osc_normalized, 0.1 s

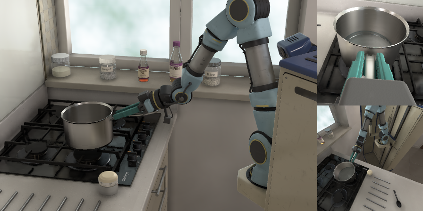R 395 -625 177, 63 -64 -43, -71 -71 1, 20. Camera 1113 656 854, -52 -75 -40, -82 57 0

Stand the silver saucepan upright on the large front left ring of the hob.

[0.018, 0.013, -0.051, 0.004, 0.018, -0.012, 0.99]
